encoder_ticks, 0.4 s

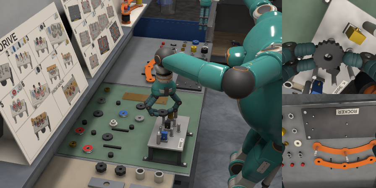R joints 81 92 -38 126 -63 105 150, 321 -296 253, 0 0 -100, -1 100 0, 126, tips 0 -75 146, 12 74 147, -12 74 147. L joints 83 93 -69 114 -80 84 -113, 405 358 124, 0 0 -100, -90 -43 0, 33, tips 0 26 129, 12 -25 130, -12 -25 130. Torso joints 473. Base. Camera 216 1522 919, 20 -83 -52, -97 -23 0
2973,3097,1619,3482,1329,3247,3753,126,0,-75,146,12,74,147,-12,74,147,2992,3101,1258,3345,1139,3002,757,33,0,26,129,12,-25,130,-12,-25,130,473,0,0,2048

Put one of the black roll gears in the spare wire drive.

2974,3098,1620,3482,1329,3248,3753,126,0,-75,146,12,74,147,-12,74,147,2983,3106,1256,3358,1137,2992,763,19,0,21,127,12,-20,129,-12,-22,129,473,0,0,2048
